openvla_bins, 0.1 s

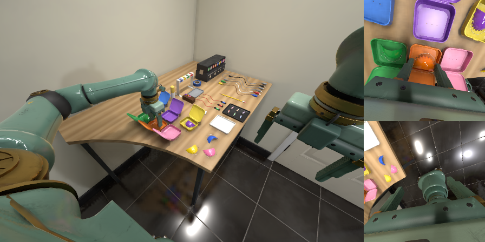R 226 71 273, 0 72 70, 68 51 -53, 110. L -126 1 620, 4 73 68, 74 44 -52, 53. Camera 479, 0 -71 -70

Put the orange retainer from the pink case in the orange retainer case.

128 128 128 128 128 128 255 128 129 130 127 129 127 118
